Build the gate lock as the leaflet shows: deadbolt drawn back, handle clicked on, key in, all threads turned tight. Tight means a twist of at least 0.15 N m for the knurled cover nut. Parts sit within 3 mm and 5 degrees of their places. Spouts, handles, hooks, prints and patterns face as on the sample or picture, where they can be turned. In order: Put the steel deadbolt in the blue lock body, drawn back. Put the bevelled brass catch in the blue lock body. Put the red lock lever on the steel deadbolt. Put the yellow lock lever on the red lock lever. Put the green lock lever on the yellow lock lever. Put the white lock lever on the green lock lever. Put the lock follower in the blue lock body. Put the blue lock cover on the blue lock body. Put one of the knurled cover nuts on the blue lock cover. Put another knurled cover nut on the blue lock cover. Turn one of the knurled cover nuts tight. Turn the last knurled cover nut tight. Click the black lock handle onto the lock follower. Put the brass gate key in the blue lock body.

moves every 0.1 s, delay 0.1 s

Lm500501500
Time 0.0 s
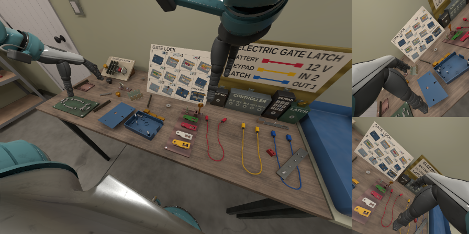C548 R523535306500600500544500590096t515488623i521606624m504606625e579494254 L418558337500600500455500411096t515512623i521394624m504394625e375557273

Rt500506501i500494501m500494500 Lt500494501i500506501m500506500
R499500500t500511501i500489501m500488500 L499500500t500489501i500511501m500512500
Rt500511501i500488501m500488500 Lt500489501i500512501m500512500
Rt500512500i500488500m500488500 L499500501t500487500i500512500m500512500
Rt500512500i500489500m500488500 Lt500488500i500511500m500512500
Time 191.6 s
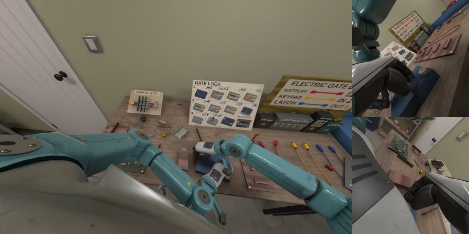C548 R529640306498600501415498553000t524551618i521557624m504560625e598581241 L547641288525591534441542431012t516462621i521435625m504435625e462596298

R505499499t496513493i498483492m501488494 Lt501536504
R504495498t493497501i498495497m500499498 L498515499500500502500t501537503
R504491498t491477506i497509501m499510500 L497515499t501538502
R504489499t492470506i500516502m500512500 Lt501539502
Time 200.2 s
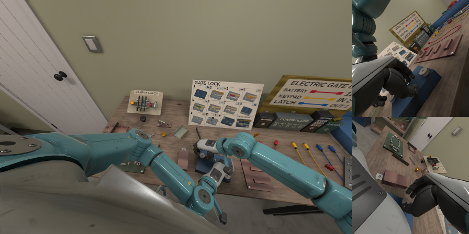C548 R531635306499600501419499558034t516523624i522571625m505571625e600579242 L547640288526590534442543431018t516467620i521435625m504435625e461596298

R505500502500466499500t499499500m500501500
R501499501500456500500
R500500501500449500500 Lt498533504
R499500501500445500500
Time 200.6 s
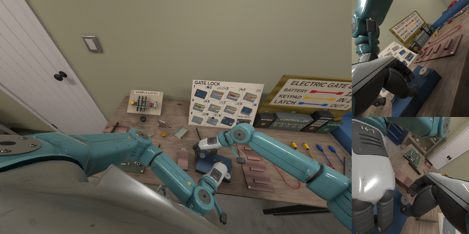C548 R533635307500600501401500511039t515520624i521573625m504574625e598574248 L547640288526590534442543431018t516467620i521435625m504435625e461596298

R499499501500444500500
R500501501500449500500 Lt498533503
R500506500500468500500 Lt498535503
R500511500
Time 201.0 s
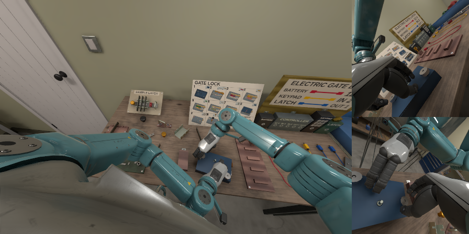C548 R532636307499600501420499439038t515520624i521573625m504574625e578571263 L547640288526590534442543431017t517467621i521435625m504435625e462596298

R501512500500498499500 Lt497536503
R501510501
R501506501 Lt497537503
hold
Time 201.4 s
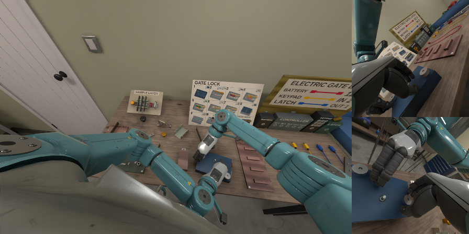C548 R532640307500600501422500438038t515520624i521573625m504574625e575572263 L547640288526590534442543431017t516467622i521435625m504435625e462596298

Lt497538502
hold
Lt497537502
R500501500 Le492507492
Le484516482
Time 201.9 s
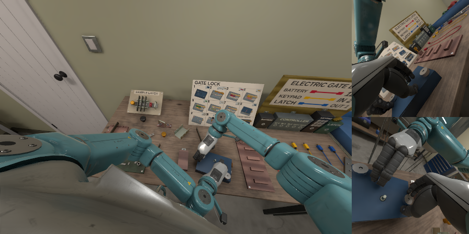C548 R532640307500600501422500438038t515520624i521573625m504574625e575572263 L547640288526590534442543431017t516467622i521435625m504435625e462596298

Le478522473
L495516499e476523468
Le478521465
Le479519463
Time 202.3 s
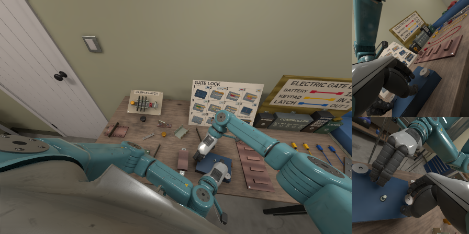C548 R532640307500600501422500438038t515520624i521573625m504574625e575572263 L547640288526591534442542431018t515468622i521435625m504435625e455603290

Lt498536502e481517461
Le483515459
Le485513458
L494516499e489508468
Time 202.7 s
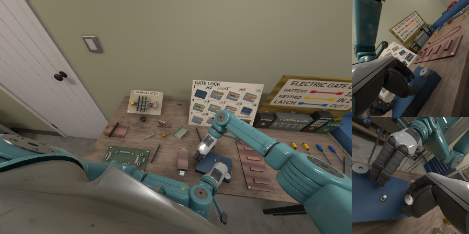C548 R532640307500600501422500438038t515520624i521573625m504574625e575572263 L547640288526591534442542431018t515468622i521435625m504435625e449610275

Lt498536502e493503484
hold
hold
R500493501t500502500i500498500m500498500 L495512499t499542500i500494500m500494500
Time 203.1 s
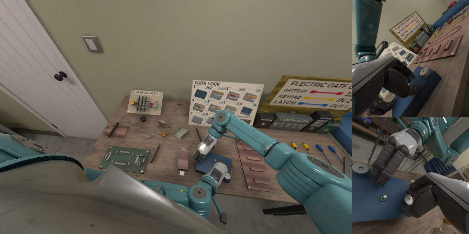C548 R532640307500600501422500438038t515520624i521573625m504574625e575572263 L547640288526590534442543431018t516468622i521435625m504435625e447612267

R501486502t500505500i500495500m500495500 L495507499499500503500t499549498i500489501m500489501
R505480506500505500500i500495500 L496501500496500505500t499554495i500485501m500485501
R510479510500510500500t500503500i500498500m500499500 L496496501493500508500t500550493m500489500
R515485516500515500500t501514497i500491498m500496499e513490500 L494488505491501510500t500526496e509496518
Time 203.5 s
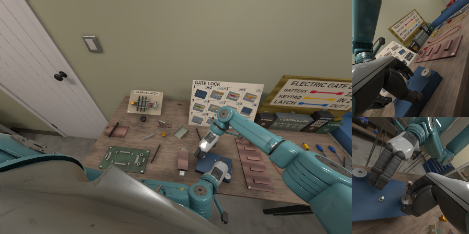C548 R534634308500600501419500442030t515524624i521569625m505570625e577570263 L546639288521593530440537429067t515505624i521423626m504423626e448611267

R518493519500518500500t500501500i500498500m500499500 L490476508489503511500t501483503e510493528
R519498521500519500500t501510498i500492498m500495499 L474480514491506513500t500473506e492493528
R519499520500519501500t499494502i500504501m500500501 L459488520494510512500t499476503e471493522
R519499519500519500500 L452494527497511510500t499484500e458490524
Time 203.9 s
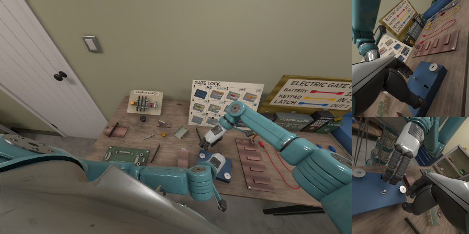C548 R542631317499600501406500467018t516532623i521563624m505566625e582567263 L535631293506599516429515431062t516496625i521419626m504419625e445609277

R519499518500520500500t499494501 L452497532498510508500e455485528
R521499517500520500500 L456499538499509507500e455480530
R522498516500519500500 L459500541499508506500e456476528
R523498513500519500500 L459501541499507505500e457472525
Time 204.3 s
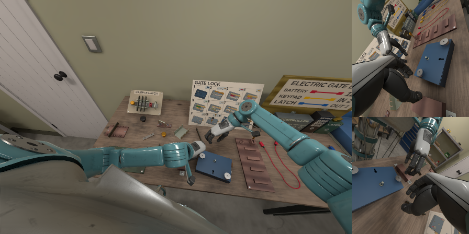C548 R550630324500600500400500494027t515526624i521568625m505568626e585566262 L516630308498599514419506441053t515487624i521419626m504419625e426601289

R524498511501519500500 L459500541499507505500
R525499508501519500500 L459501541499507505500
R527499506500519500500 L460501542500507505500
R527499505500519500500 L459501541500507505500
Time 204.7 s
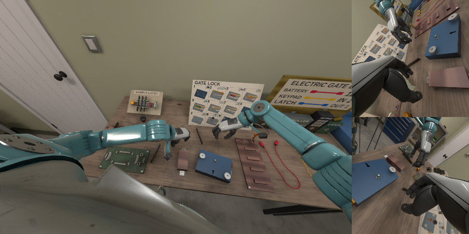C548 R559629328500600501402500519027t515526624i521568625m505568626e590566259 L501630323493599513414501449053t515487624i521419626m504419625e413591296

R527498504500519500500 L458500541499508505500
R528499504500519500500 L458501540500508504500
R528499504500520500500 L458502539500509502500
R528499504500520500500 L456502538500509501500
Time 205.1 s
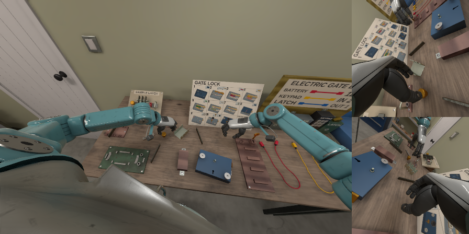C548 R571628330500600501411499545027t515526624i521568625m505568626e598566253 L484631339489598514409495459053t515487624i521419626m504419625e400576300

R528498504500519500500 L455502537501510500500
R528498504500519500500e513494489 L455503536501510499500
R528498504500519500500 L454503537501510498500
R528498504500519500500 L454502537502510498500
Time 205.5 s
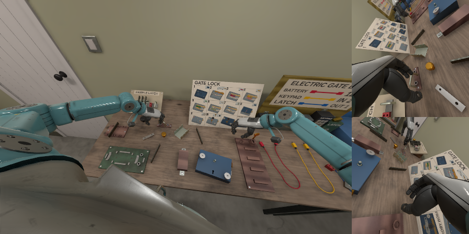C548 R582628331500600501427499568027t515526624i521568625m505568626e604566248 L465632355491598517404496472053t515487624i521419626m504419625e392564300

R528499503500519500500 L455503536502510498500
R528498504500519499500 L459508533502510499500
R528498504500519500500 L466513528502509499500
R528499504500520500500 L479517517501506499500
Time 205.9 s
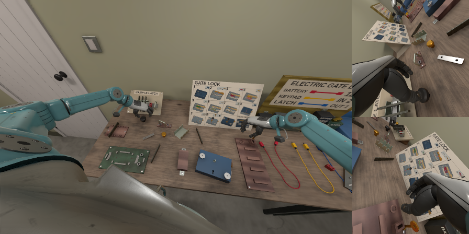C548 R594627333500600500448500585027t515526624i521568625m505568626e608564244 L447634370496598520401499485053t515487624i521419626m504419625e392563300

R528499504500520500500 L491517507
R528498504500519500500 L498511501
R527498504500518500500 L500505499
R521502503500515499500
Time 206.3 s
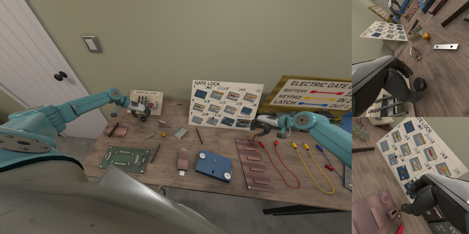C548 R606626335499600500474500596027t515526624i521568625m505568626e610563243 L443639373498598521401501489053t515487624i521419626m504419625e395568301

R514506502500510499500
R507505501500505500500
R502502500
hold
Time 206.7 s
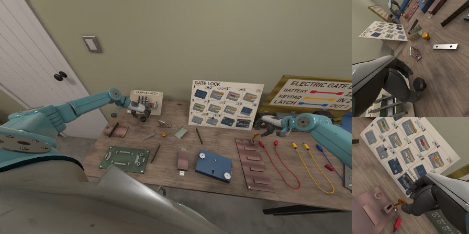C548 R611628335500600500486500599027t515526624i521568625m505568626e610562243 L443640373498598521401500489053t515487624i521419626m504419625e395568301

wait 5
R500501500
hold
hold
hold
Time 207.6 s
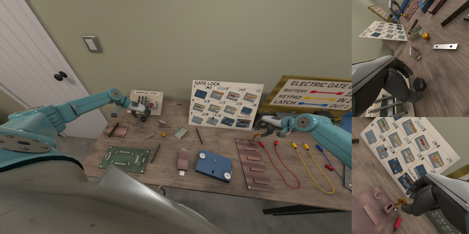C548 R611628335500600500486500599027t515526624i521568625m505568626e610563242 L443640373498598521401500489053t515487624i521419626m504419625e395568301

R499503501500501500500 L500506500
R499508502500502500500 L500512500
R500513502e496502504 L501515500
R500515501 L501513500
R500512501 L500508500
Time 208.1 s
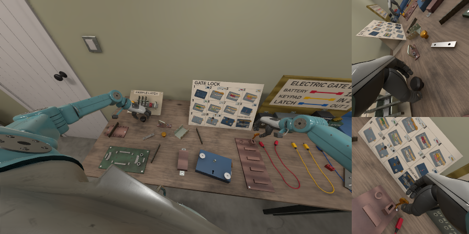C548 R611631336500600500488500599027t515526624i521568625m505568626e609563243 L444643373498598521401500489053t515487624i521419626m504419625e397570301

R500509500
R501505500
hold
hold
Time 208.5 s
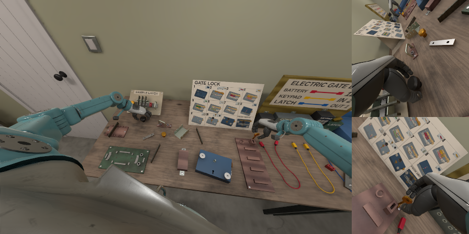C548 R611635336500600500488500599027t515526624i521568625m505568626e607565245 L444645373498598521401500489053t515487624i521419626m504419625e398571302

hold
Rt500505500i500495500m500494499 Lt500496500i500505500m500505500
hold
Ri500495500m500494500 Lt500496500i500505499m500505500
Rt500504500i500494500m500496500 Lt500496500i500506499m500505500
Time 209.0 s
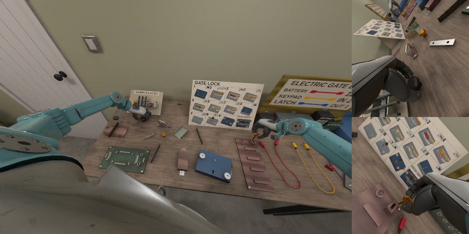C548 R611635336500600500488500599020t515529624i521565626m505564625e607565245 L444645373498598521401500489047t515485624i521423626m504423625e398571301

Rt500503500i500495500m500496500 Lt500496500i500506500m500505500
Rt500503500i500494500m500495500 Lt500496500m500505500
Rt500504500i500494500m500495500 Lt500496500i500504500m500505500
Rt500504500i500494500m500495500 Lt500499500i501500500m500505500
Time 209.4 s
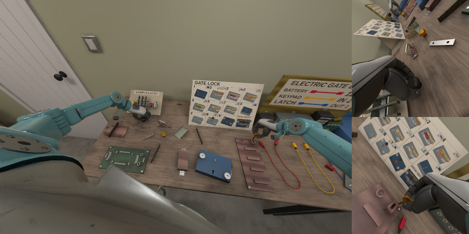C548 R611635336500600500488500599011t515533624i521559626m505559625e607565245 L444645373498598521401500489037t515481624i521429626m504428625e398571302

Rt500504500i500494500m500495500 Li500501500m500501500
Rt500504500i500495499m500495500 Lt500495499i500504499
Rt500501500i500498499m499500500 Lt500490499i500507499m500501499
Rt501506498i499496498m500500499 Lm500502499
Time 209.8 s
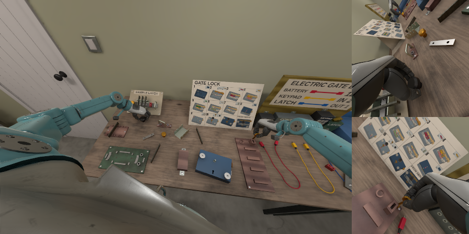C548 R611635336500600500488500599003t515536625i521553626m505553626e607565245 L444645373498598521401500489036t515481624i521430626m504430626e398571302

Rt501510496i499494497m500499498 Lt501490499i500507499m500504499
Rt501511496m500497498
R499496500i500493498 L500496500t501491498
R499489500m500496499 L500489500t501490498
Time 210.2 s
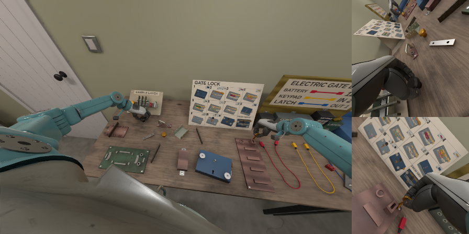C548 R611635336500600500488500599001t515537624i521552625m504554625e607565245 L444645373498598521401500489034t515479625i521431626m504430625e398571302

R500479499 L505481496
R499469498i499493497 L513475488499501500500
R489469493500502500500 L524477476498501500500
R473479482500505500500 L534485467497501500500i499507498
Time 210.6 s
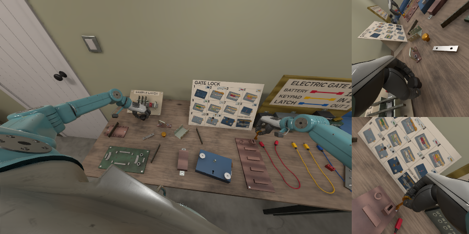C548 R610625335500600500488500599001t515537624i522552626m504554626e612559241 L447637369498598520401500489034t515479624i521431626m504430625e393565300

R460492473500508500500 L540491462496501499500t501489498m500504499
R455498469500509500500 L541493461496501499500e498494501
R453502469499509501500 L541493461496501499500
R453502469499509501500 L541493461496501499500
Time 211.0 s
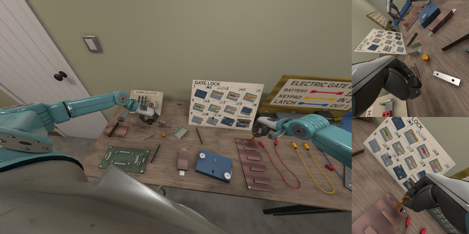C548 R596622326501600501497499600001t515537624i521552625m504553625e617558234 L461633356498599516400500491034t515479624i521431625m504430625e391563300

R452502469500509500500 L541494461495501499500
R453502469500509500500 L541493461495501500500
R452502469500509501500e494513502 L541493461496501500500
R453502469500509501500 L541493462496500499500
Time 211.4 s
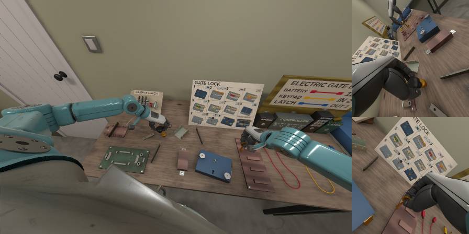C548 R575623311501600500512500599001t515537624i521552625m504553625e617564230 L480630337499600509400499492034t515479624i521431625m504430625e396568302

R453503468499509500500 L541493461496500499500
R453503469499509500500 L541493461496501499500
R455503470500509500500 L540494462496501499500
R458503472500508500500e476521516 L537494465496501499500
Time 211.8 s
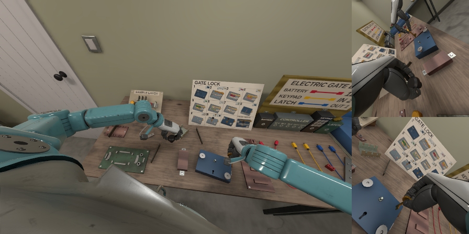C548 R558623300500600500523500597001t515537624i521552625m504553626e612571233 L495628323500600505400500493034t515479624i521431625m504430625e402574303

R466504477499506500500e478517514 L531496471497501500500
R478507485499504500500e484512508 L521498480498501500500
R489507492 L512501488
hold
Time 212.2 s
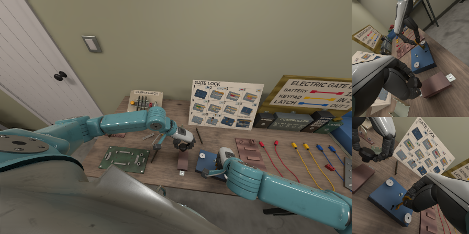C548 R544625290500600500532500595001t515537624i521552625m504553626e603578238 L508626311500600501400500494034t515479624i521431625m504430625e413582304

R499501500m500496497
hold
hold
R500501500503501499500
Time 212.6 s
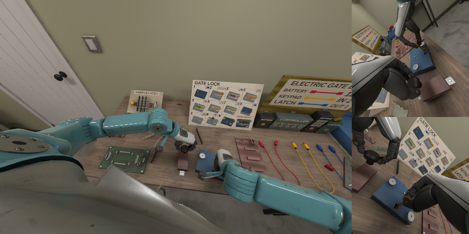C548 R542627290500600500533500595001t515537624i521552625m504553625e603579238 L509627310500600500400500494034t515479624i521431625m504430625e414583304

R500502500505502499500
R500503500506502499500
R500503500506501498500
hold
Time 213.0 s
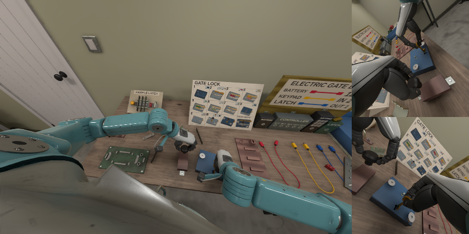C548 R543627290501600506534494594001t515537624i521552625m504553624e602581237 L509627310500600500400500494034t515479624i521431625m504430625e414583304

hold
Lt500489498
hold
hold
R500502500500500502500
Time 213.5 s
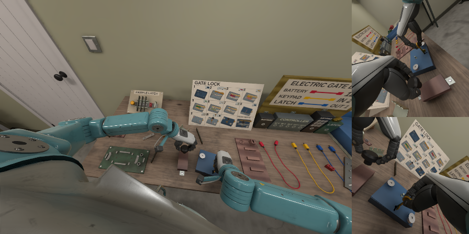C548 R543628290503600509535491593001t515537624i521552625m504553624e602581237 L509627310500600500400500494034t515479624i521431625m504430625e414583304

R501504501500500504500
R501507500
R501510500
R500512500
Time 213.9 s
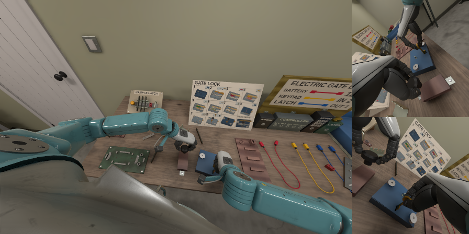C548 R543630290499600509535492593001t515537624i521552625m504553624e602582235 L509627310500600500400500494034t515479624i521431625m504430625e414583304

R500512500
R500512500
R500511500
R500506500
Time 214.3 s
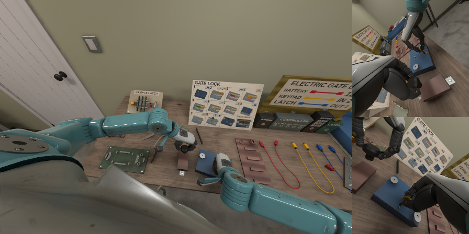C548 R543635290499600509535492593001t515537624i521552625m504553624e602584233 L509627310500600500400500494034t515479624i521431625m504430625e414583304

R500502500
hold
hold
Rt500505499i499496499m500498500 Lt500484497i500510498m501506498
Rt500501500i500499500m500500501 Lt500481496i500512498m501507498
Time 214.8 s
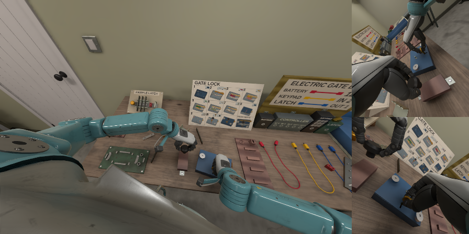C548 R543636290499600509535492593001t515537624i521552625m504553624e602584233 L509627310500600500400500494034t515479624i521431625m504430625e414583304

Rt500499500i500501500m500501500 Li500513497
Rt500499499i500502499m500502499 Lm500508498
Rt500498499i500502499m500503499 Lt502481495
Rt500497500i500503500m500503500
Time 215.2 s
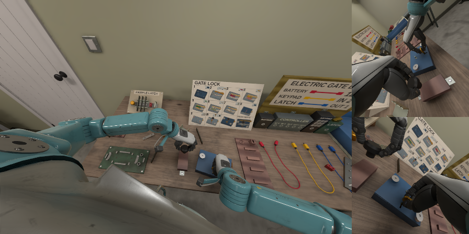C548 R543636290499600509535492593004t515535624i521554625m503555625e602584233 L509627310500600500400500494033t514479624i522432626m504431626e414583304

Rt500496500i500504500m500504500
Rt500498500i500506500m500504500
Rt500499500i500505500m500504500
hold
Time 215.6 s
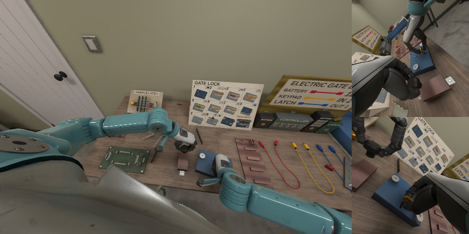C548 R543636290499600509535492593012t514532624i521559625m503559624e602584233 L509627310500600500400500494033t514479624i522432626m504431626e414583304

R500496500t501500501
R500489500m501501501e504494504
R502479500500499500500e507489506 L504500499t503480496
R505469499499497500500e511484504 L511500497501501500500
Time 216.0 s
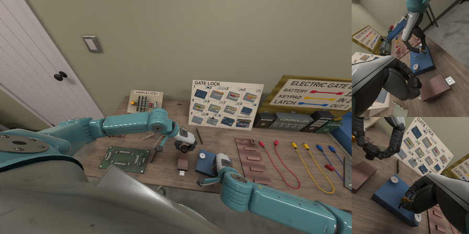C548 R543633290499600509535492593014t515532624i521561625m504562625e602583234 L509627310500600500400500494033t514479624i522432626m504431626e414583304

R513474496499492500500e520481494 L523501494504503500500
R524491492498486499500e530477478 L536502491506504500500
R533506489498482499500e534475466 L547503488507506500500
R536512489498480499500e532473461 L553503486508507500500
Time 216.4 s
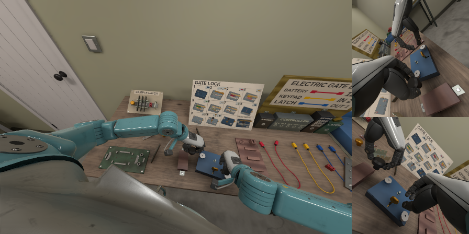C548 R550626288499600507521494598014t515532625i521561625m504562626e610576231 L521627307500600506400500499033t515479624i522432626m504431626e423588305

R535514488497480499500e527474461 L553504485509507500500
R535515489497480499500e521474464 L550503486509506499500
R534515489497480500500e517474469 L540505489507505499500
R534514489498480500500e514475474 L526507493504503499500
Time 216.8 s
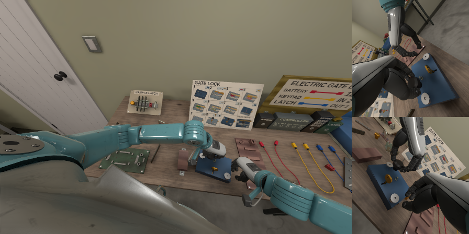C548 R564632283499600503492497600014t515532625i521561625m504562626e621565215 L542629302501598518400500508033t515479625i522432626m504431626e445593305

R530512490499483499500 L513507497502502500500
R523509493499487499500
R514505496499492500500 L501501500
L500500500500500499500
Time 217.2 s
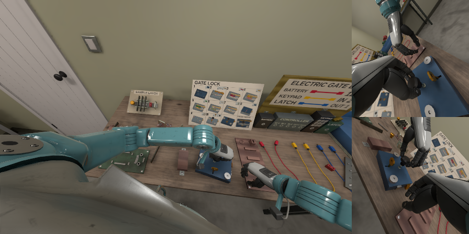C548 R576636279500600501470499595014t515532625i521561625m504562626e626556207 L547631301502598520401500511033t515479625i522432626m504431626e452593303

hold
R500500500
hold
Rt500498500i500503500m500502500
Rt500492500i500509500m500508500 L500503499
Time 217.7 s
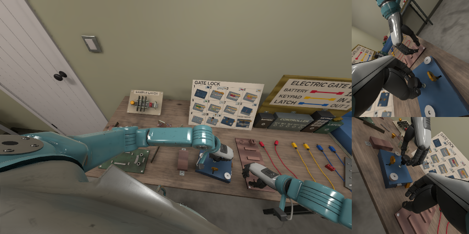C548 R576636279500600500469500595015t515532625i521561625m504562626e626555206 L547631301502598520401500511033t515479625i522432626m504431626e451594303

Rt500487500i500514500m500513500 L500506499
Rt500483500i500517500m500517500 L500508499
Rt500483500i500516500m500516500 L500508500
L500509500499500500500
